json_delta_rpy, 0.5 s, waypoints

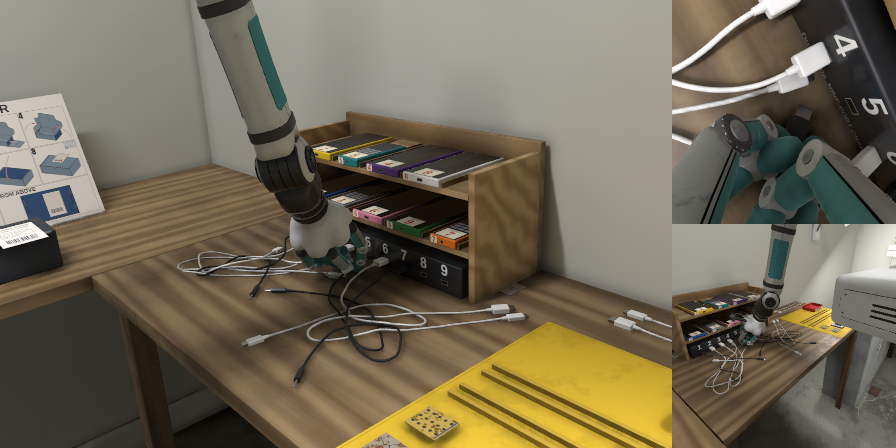R 653 114 12, 46 27 -85, 33 -94 -12, 13, tips 0 -6 142, -21 7 91, 13 18 150, 16 0 116, 11 -10 116. Base. Camera 159 -779 459, 45 82 -34, 86 -50 -7

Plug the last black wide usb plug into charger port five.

{"arm": {"position": {"x": -0.5, "y": -0.4, "z": 5.4}, "rotation": {"roll": 0.0, "pitch": 0.0, "yaw": 0.3}, "grip": 0.00, "thumb": {"thumb_x": 0.0, "thumb_y": 4.4, "thumb_z": -2.9}, "index": {"index_x": 0.5, "index_y": -0.1, "index_z": 1.7}, "middle": {"middle_x": -3.8, "middle_y": -4.7, "middle_z": -2.9}, "ring": {"ring_x": -0.9, "ring_y": -5.4, "ring_z": -4.5}, "little": {"little_x": 2.4, "little_y": 4.5, "little_z": -4.6}}, "base": {"forward": 0.1, "left": -0.2, "turn_left": 0.0}}
